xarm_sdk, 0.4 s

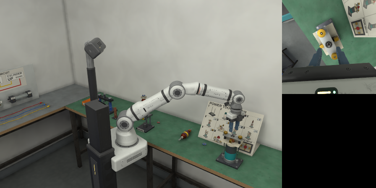R 553 -503 1054, 0 0 -100, 98 -21 0, 41. Base. Camera -795 -1213 1899, 59 71 -38, 77 -64 -3
arm.set_servo_cartesian([552.7, -503.3, 1054.0, 179.8, 0.2, 77.9])
arm.set_gripper_position(313)
base.move(0.0, 0.0, 0.0)

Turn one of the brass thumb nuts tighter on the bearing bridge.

arm.set_servo_cartesian([551.8, -499.5, 1055.0, 179.9, 0.2, 88.1])
base.move(-0.1, 0.0, 0.0)
